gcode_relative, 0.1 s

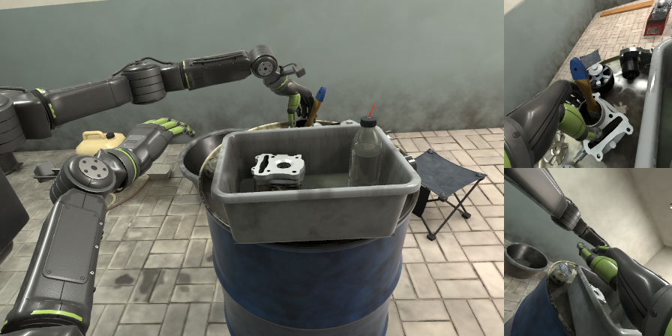R 345 233 210, 17 60 -79, 17 77 62, 14, tips 68 87 86, 29 112 119, 6 120 126, -19 113 120, -42 96 104. L 640 570 101, 10 -17 -98, -69 -72 5, 65, tips 15 -6 125, 21 -86 126, 3 -86 126, -12 -80 122, -28 -83 110. Camera 571 -315 549, -8 83 -56, 100 5 -8

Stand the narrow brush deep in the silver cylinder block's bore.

T2 G91 G1 X0.0 Y0.0 Z0.0 A0.0 B0.0 C0.0 S68.7
